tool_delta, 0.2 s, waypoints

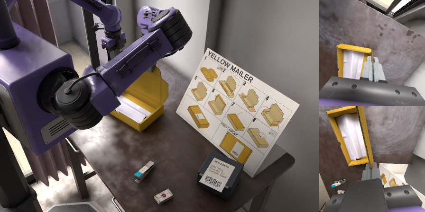R -32 751 1058, 0 100 0, 63 0 78, 5. L -187 802 1184, 0 100 0, 63 0 78, 6. Base. Camera 957, 0 67 74, 100 0 0

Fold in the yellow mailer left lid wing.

R499498500487500500495 L500500500500500500494 B500500500
